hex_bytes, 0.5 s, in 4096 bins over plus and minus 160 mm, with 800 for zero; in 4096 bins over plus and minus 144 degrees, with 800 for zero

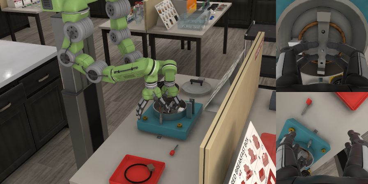R 12 890 1415, 0 100 0, -97 0 -25, 126, tips 19 -74 147, 18 74 147, -18 74 147, -18 -74 147. L 115 995 1622, -1 100 1, -90 -1 43, 17, tips 18 18 130, 18 -15 130, -18 -16 130, -18 17 130. Base. Camera 1092, -3 48 88, 100 7 0

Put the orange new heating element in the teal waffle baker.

8008008008008008000008008008008008008008008008008008008007FB7FE87B800800800FBF80080080080080080080080F7EF800800800800800800
